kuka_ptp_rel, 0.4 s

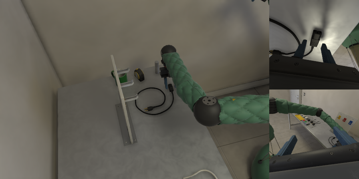R joints 46 29 -13 127 -65 76 -44, 564 -87 433, -17 97 -17, 88 23 41, 110. L joints 87 40 -98 83 -92 100 -2, 849 303 30, -25 26 -93, -71 -70 0, 44. Torso joints 605. Camera 348 1122 1079, 47 -48 -74, -78 -61 -10

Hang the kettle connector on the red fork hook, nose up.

L: PTP_REL {A1 -0.66, A2 0.12, A3 -0.17, A4 -0.03, A5 -0.45, A6 -0.66, A7 -0.05}
